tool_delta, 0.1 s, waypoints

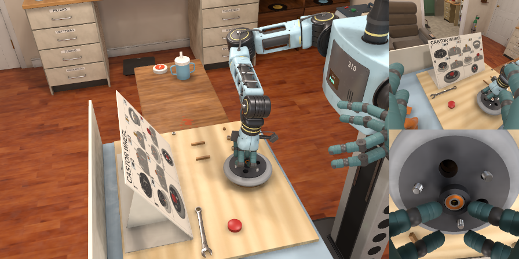R 112 875 933, -17 99 -2, 3 -1 -100, 23, tips 19 -19 109, 19 21 109, -19 18 109, -19 -18 109. L 267 496 606, -88 28 38, 37 -11 92, 112, tips 19 66 131, 19 -66 131, -19 -66 131, -19 66 131. Base. Camera 942, -3 62 79, 100 4 0

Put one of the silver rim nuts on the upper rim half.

R499500483500506501499t500500500i500499500m500500500r500500500 L500499500500500500500 B500500501
